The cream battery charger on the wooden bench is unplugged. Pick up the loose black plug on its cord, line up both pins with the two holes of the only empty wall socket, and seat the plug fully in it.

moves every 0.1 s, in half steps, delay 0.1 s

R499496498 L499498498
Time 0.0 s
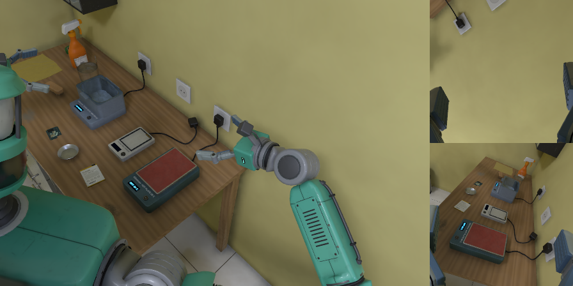C547 R510637388426527561561488579116e572658281 L388636444578532554454471584116e268623380

B500501497
B500504489
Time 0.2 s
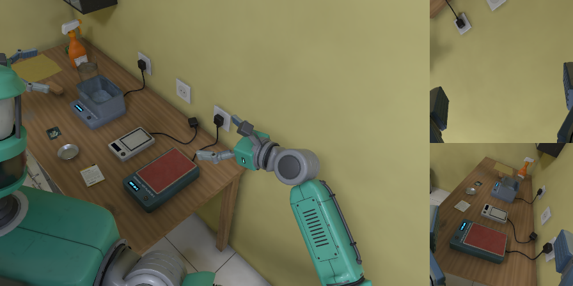C547 R510637388426527562561488578116e571658281 L388636444578532554454471584116e268623381

R496498498 B500507477
B500511465
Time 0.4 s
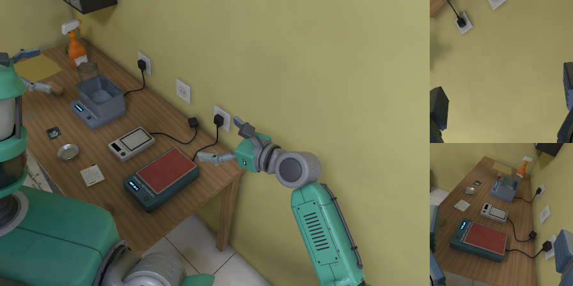C547 R511637385428527564563488577116e569658276 L391636445580532551457471585116e269623385

B500515454
B500518444
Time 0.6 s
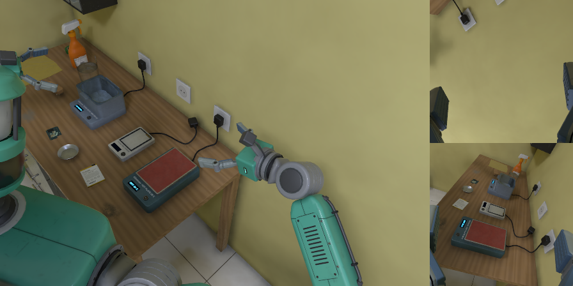C547 R513638379432527568568488572116e563658267 L397636446583532546462471588116e271623395

B501520436
B501522429
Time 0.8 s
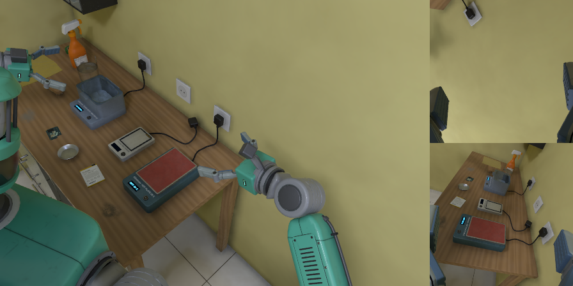C547 R514637371439527574574488566116e554658254 L405636448587532538470471591116e275624409

B501523424
B501524421
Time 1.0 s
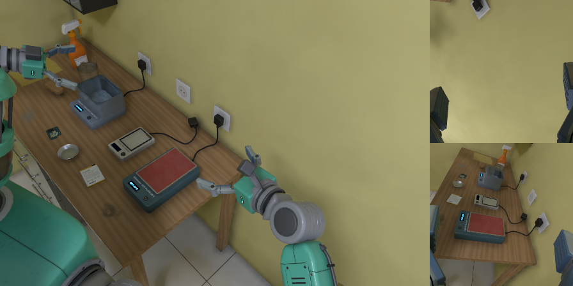C547 R515637360448527581581488557116e542658240 L415636450591532528481471594116e281623424

L496496498 B502525420
B502525420
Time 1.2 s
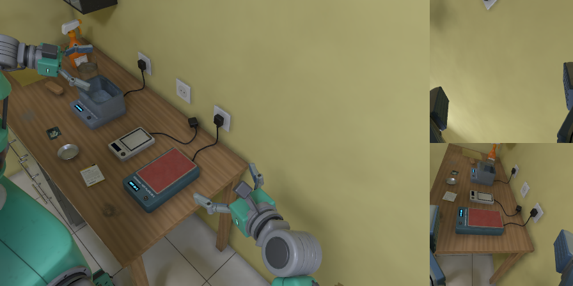C547 R514637349457527586587488547116e527658227 L425636450593532518492471595116e290623440

B501524421
B501523426
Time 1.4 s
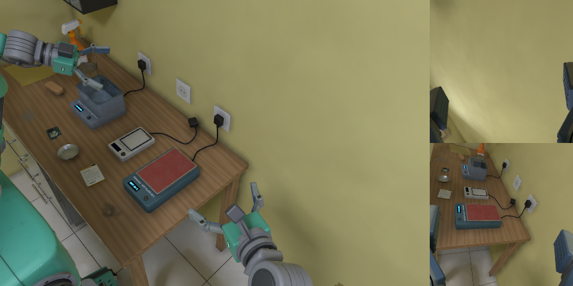C547 R512637339468527591592488536116e511658215 L436636449595532506503471596116e300623455

B501521432
B501519439
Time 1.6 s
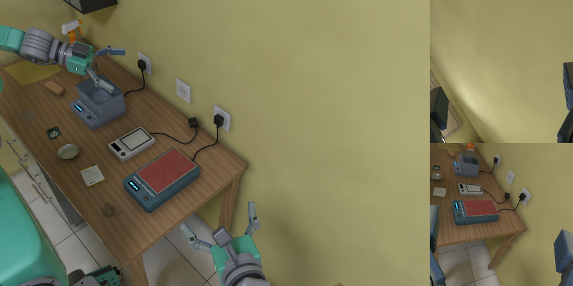C547 R510637329477527593596488527116e496658207 L445636447595532497513471595116e311623467

B500516447
B500513458
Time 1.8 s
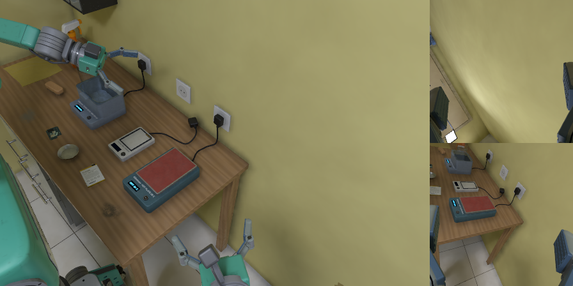C547 R508637324483527595597488521116e489658204 L450636445594532491519471594116e316623472

B500509469
B500506481
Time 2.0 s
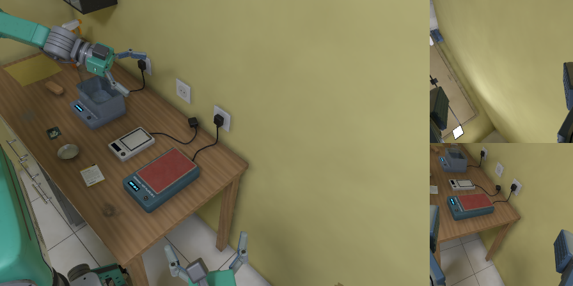C547 R505637318489527596598488514116e476658198 L456636443594532485525471593116e326623480

hold
hold
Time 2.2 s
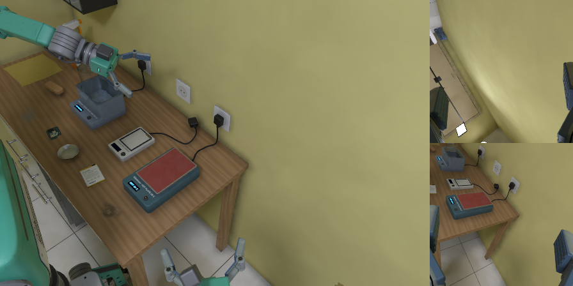C547 R505637317491527596598488513116e473658197 L457636443593532483526471592116e328623482

L499498498503500501500 B500500500
L503504505510502501500
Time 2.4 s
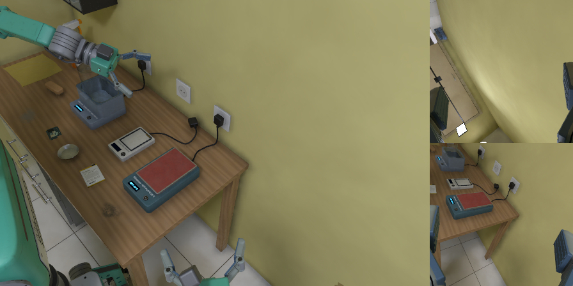C547 R505637317491527596598488513116e473658197 L457636442593532483526471592116e328623482

L507512517520504502500
L513524532533508506500
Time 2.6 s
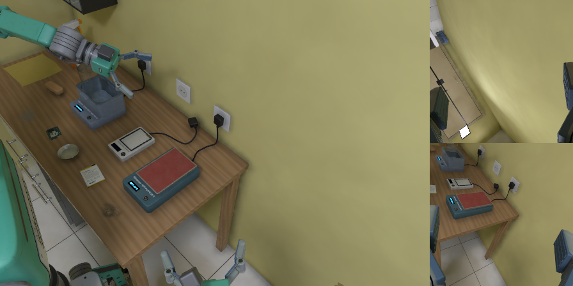C547 R505637317491527596598488513116e473658197 L458638444593534484528465590116e328623482

L519536542546512508500
L522542547553514511500
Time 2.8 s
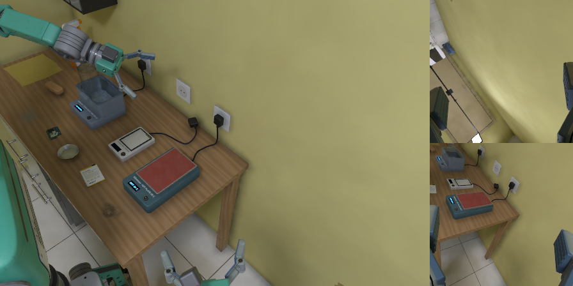C547 R505637317491527596598488513116e473658197 L460642448591539486533452581116e330621481

L522544550554516513500
L520546551555518512500
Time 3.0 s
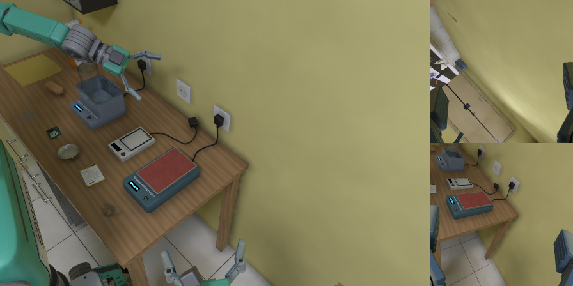C547 R505637317491527596598488513116e473658197 L462645452589544489538442572116e332620481

L519548549556520514493
L519550549555524515500
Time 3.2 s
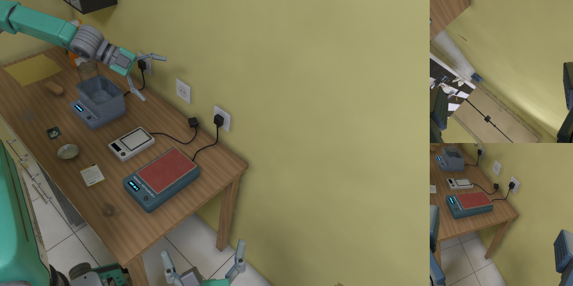C547 R505637317491527596598488513116e473658197 L465652459586551493547429552116e336617481

L518550547554524518482
L518552547554526518500
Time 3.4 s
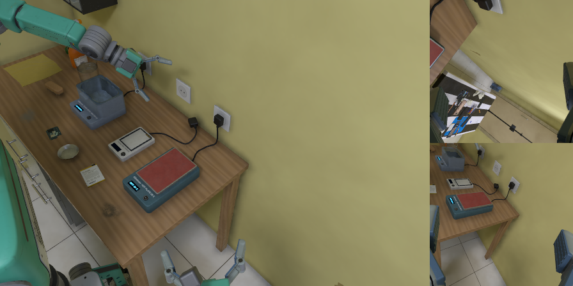C547 R505637317491527596598488513116e473658197 L468658464582558495556424533116e340615481

L517550546554528518471
L516554544550530520500
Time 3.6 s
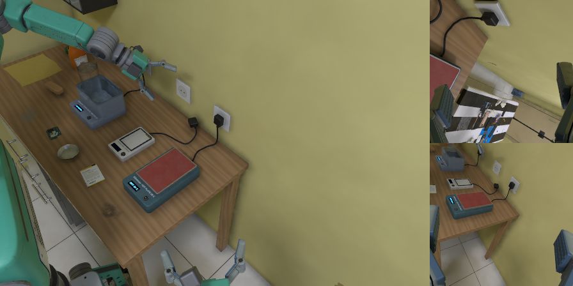C547 R505637317491527596598488513116e473658197 L470663469577564499563423512086e345614481

L518552543550532520490
L517554541549534521500
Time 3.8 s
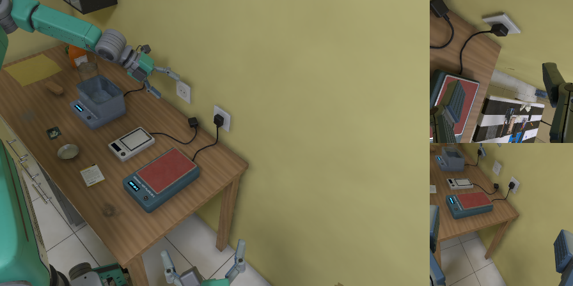C547 R505637317491527596598488513116e473658197 L472669473572569502569428491076e350614481

L516554539547534522489
L513556539545536523500
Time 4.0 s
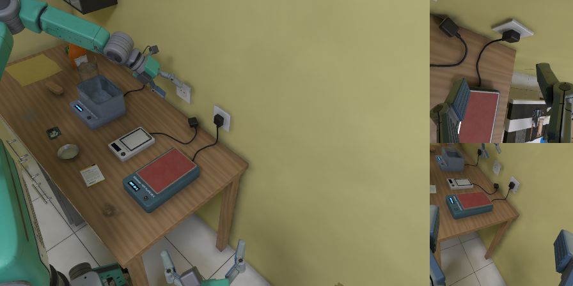C547 R505637317491527596598488513116e473658197 L474675477567574506572437470065e355614481

L514556536543536524490
L513556534542538525500
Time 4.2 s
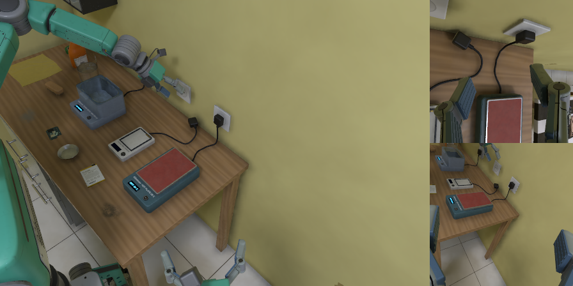C547 R505637317491527596598488513116e473658197 L476682481562578509571449451054e361615480

L514558533540540526500
L513560532538540527500
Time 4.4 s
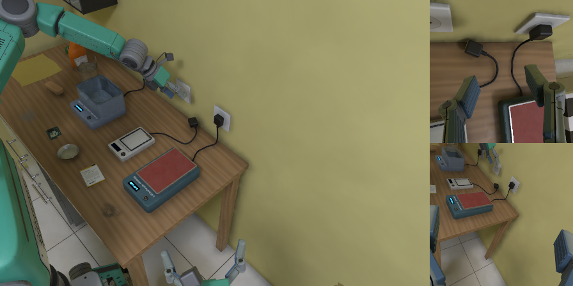C547 R505637317491527596598488513116e473658197 L477686484557581511568461439055e364615480

L511560528535540526500
L510560526534542527500
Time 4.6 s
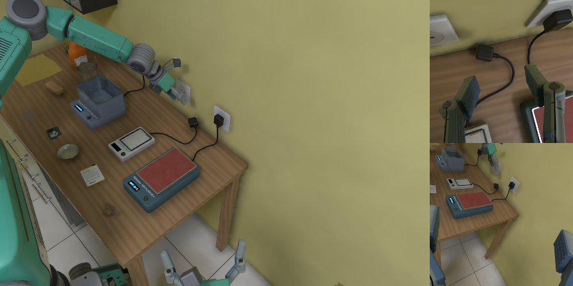C547 R505637317491527596598488513116e473658197 L479695488549586515559480422055e373618479

L511560524532542528500
L510554517526536525500
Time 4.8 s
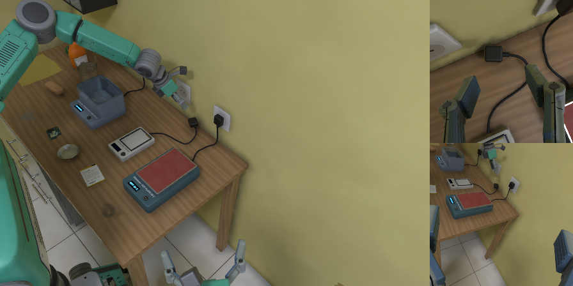C547 R505637317491527596598488513116e473658197 L481702491543588518547495412055e379620478

L507546512520528519500
L503534510510516510500
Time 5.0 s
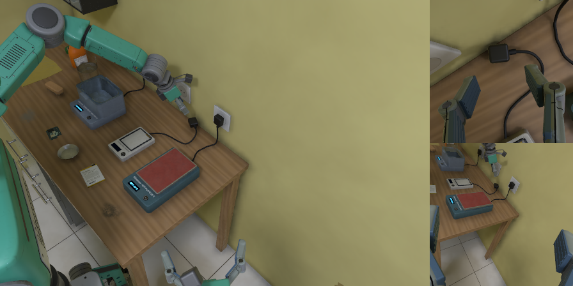C547 R505637317491527596598488513116e473658197 L482707492538590520538505407055e383623477

L503524505
L499512503
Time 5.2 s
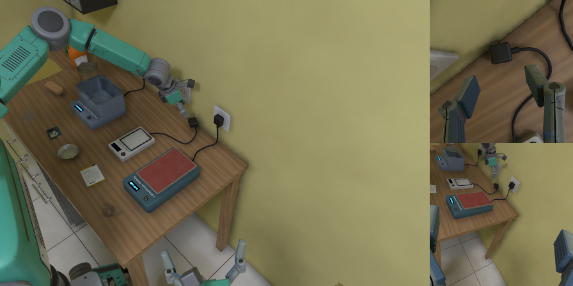C547 R505637317491527596598488513116e473658197 L482710492537591520535507407055e385624477

L498502501
hold
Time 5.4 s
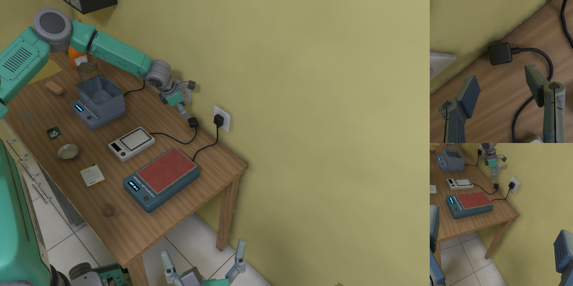C547 R505637317491527596598488513116e473658197 L482711493537590521535507407055e385625477

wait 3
L496496500
L494494501
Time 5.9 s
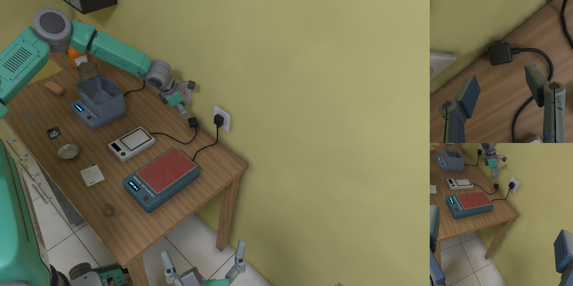C547 R505637317491527596598488513116e473658197 L482711492538590521535507407055e385625477

hold
hold
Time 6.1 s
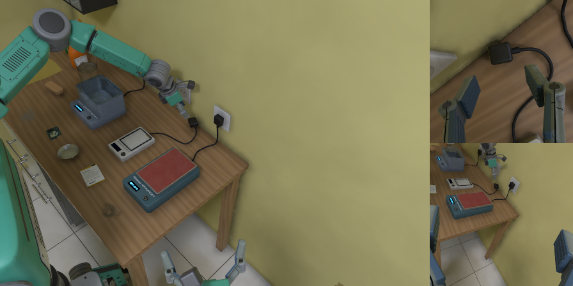C547 R505637317491527596598488513116e473658197 L482710493538590521535507407055e385624477

L497498499
L498500501
L502510503502500499500
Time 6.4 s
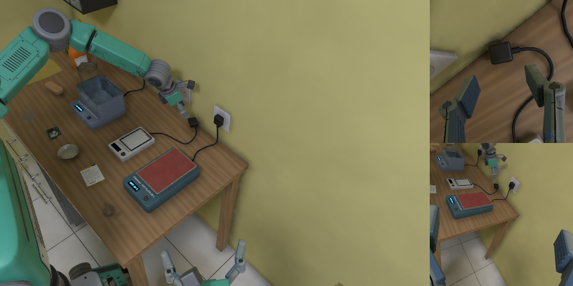C547 R505637317491527596598488513116e473658197 L482710493537590521535507407055e385624477

L507524505
L511538507503500501500
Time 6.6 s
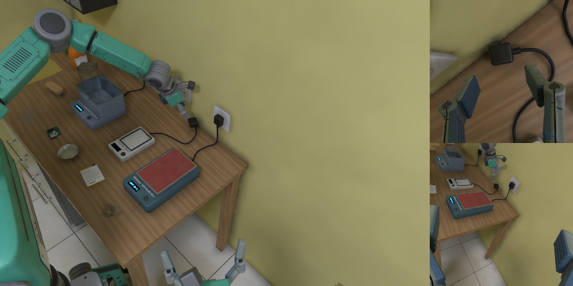C547 R505637317491527596598488513116e473658197 L483713493538590521535507407055e386626477

L518544511
L519546512502500499500
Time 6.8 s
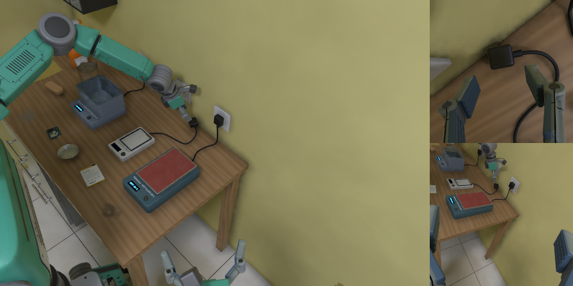C547 R505637317491527596598488513116e473658197 L485718494537590522535508407055e389629476

L517546513
L515538510
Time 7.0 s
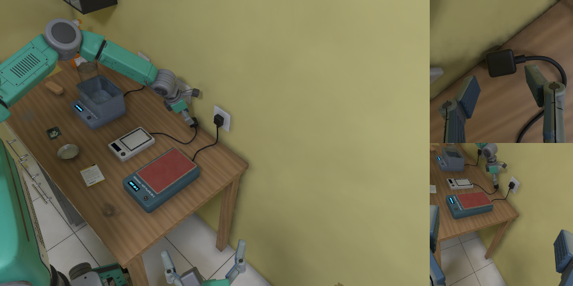C547 R505637317491527596598488513116e473658197 L487723496537590522535508407055e392633476

L511530507
L507518505
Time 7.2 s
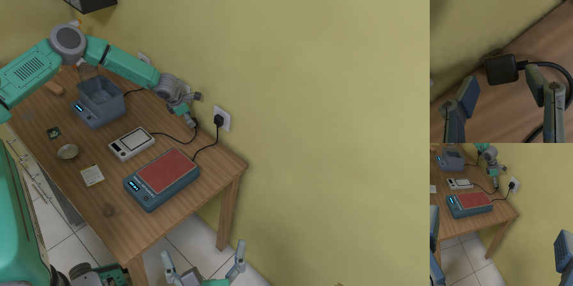C547 R505637317491527596598488513116e473658197 L489727497537590522535508407055e394636475

L502510503
hold
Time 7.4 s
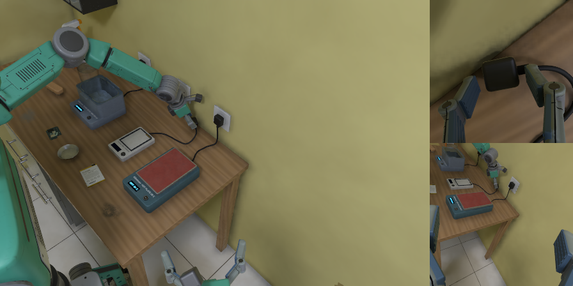C547 R505637317491527596598488513116e473658197 L489728497538590522535508407055e395637475

hold
L497498499500500500460
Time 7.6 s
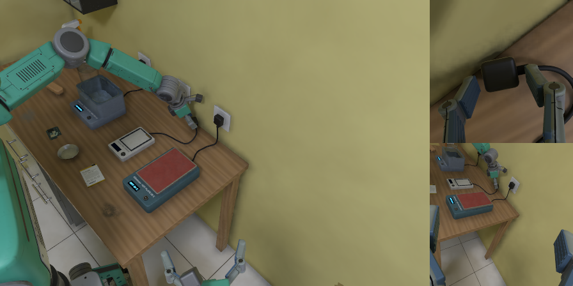C547 R505637317491527596598488513116e473658197 L489728497538590522535508407055e395637475

L497498499500500500460
L497498499500500500460
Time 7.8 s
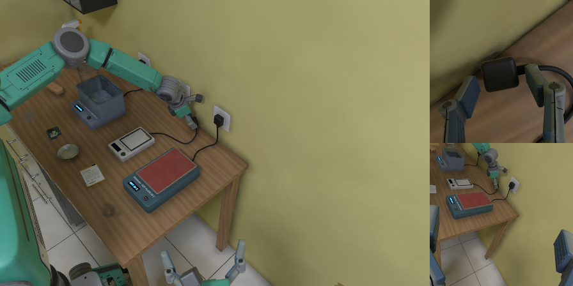C547 R505637317491527596598488513116e473658197 L489728497538590522535508407055e395637475

hold
L498498501500500500490
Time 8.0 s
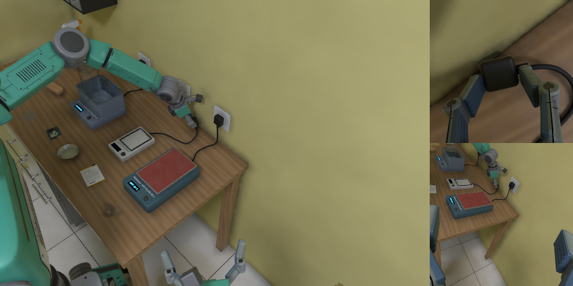C547 R505637317491527596598488513116e473658197 L489728497538590522535508407040e395637475

L498498501500500500490
L497498499500500500490
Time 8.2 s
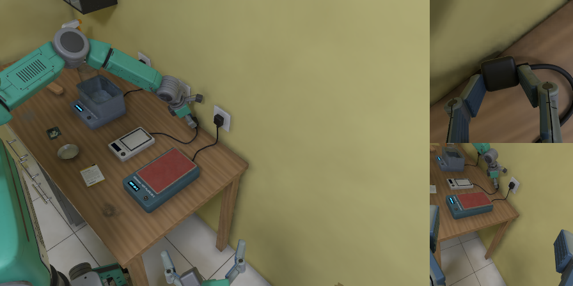C547 R505637317491527596598488513116e473658197 L489728497537590522535509407040e395637475

L497498499500500500490
hold
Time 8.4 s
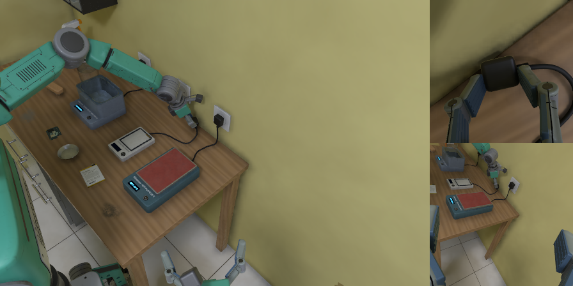C547 R505637317491527596598488513116e473658197 L489728497537590522535509407039e395637475

hold
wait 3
L495482499502504496500
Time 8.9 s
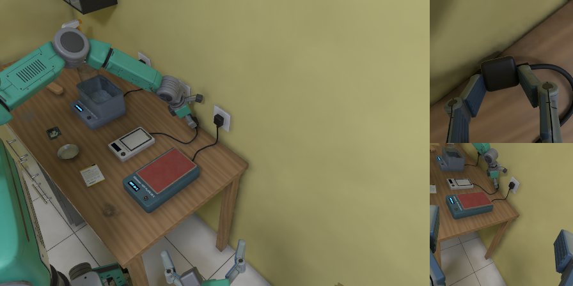C547 R505637317491527596598488513116e473658197 L489728497537590522535509407039e395637475

L490464499506510494500
L482450501517524490500
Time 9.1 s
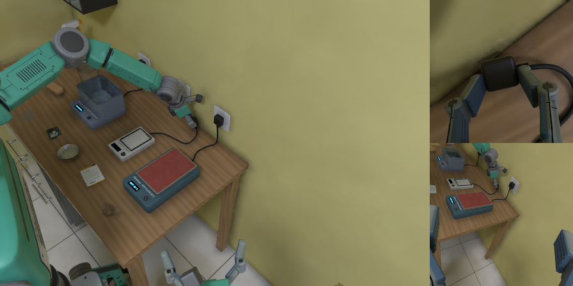C547 R505638317491527596598488513116e473658197 L489727497539589523534509406039e393635476

L473450501526536485500
L467458503530538483500
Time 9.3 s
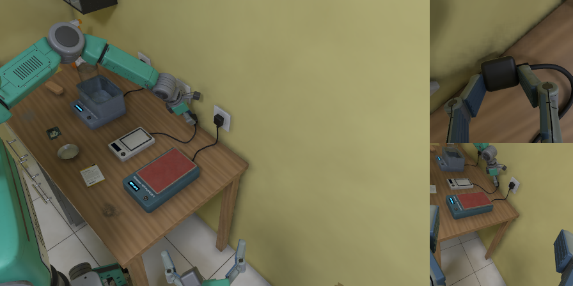C547 R505637317491527596598488513116e473658197 L487722497545586525524515404039e388630477

L466466501528536484500
L468474500529532486500
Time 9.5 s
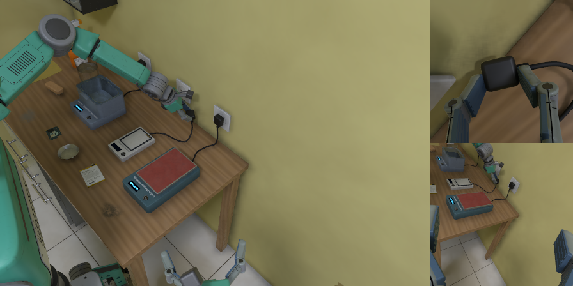C547 R505637317491527596598488513116e473658197 L484717497554580527512524404039e382627479

L469478502530530488500
L468480504532530487500e433528527
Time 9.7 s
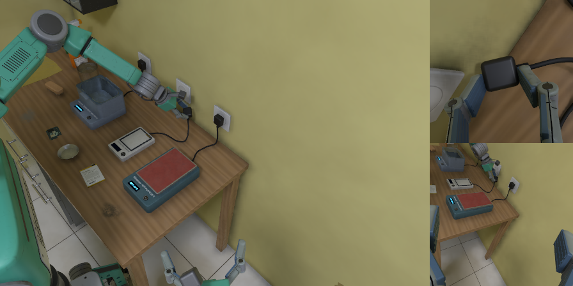C547 R505637317491527596598488513116e473658197 L481715497561574529503534406039e375628482

L466480505534528487500e428540527
L466482505536528486500
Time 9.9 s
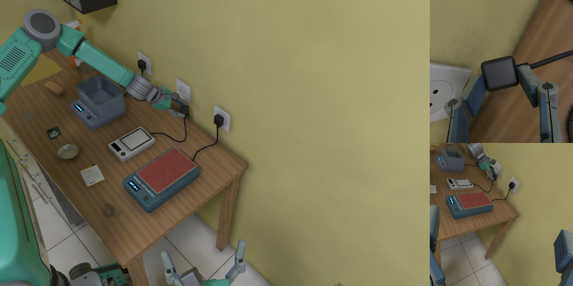C547 R505637317491527596598488513116e473658197 L478713497567568530495544411039e367632485

L466482505539528487500
L466482508542528485500
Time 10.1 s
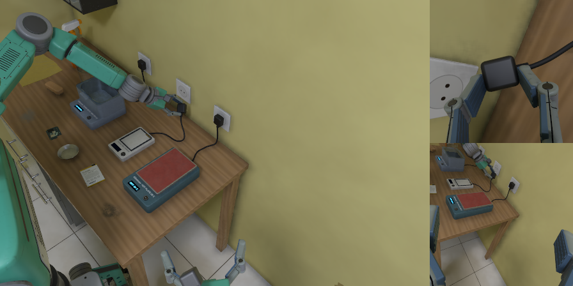C547 R505637317491527596598488513116e473658197 L475712498573560531489556418039e360636487

L466484508542526485500
L468486509543524487500
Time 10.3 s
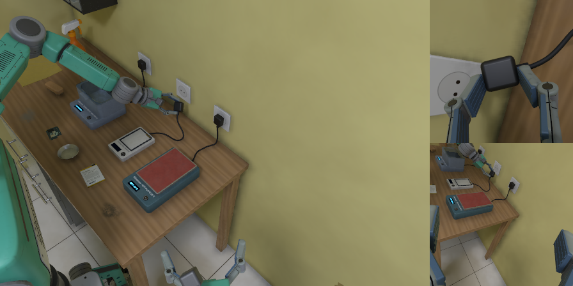C547 R505637317491527596598488513116e473658197 L471710499579551533485569429039e353641488

L471488510546522488500
L474488510546520488500
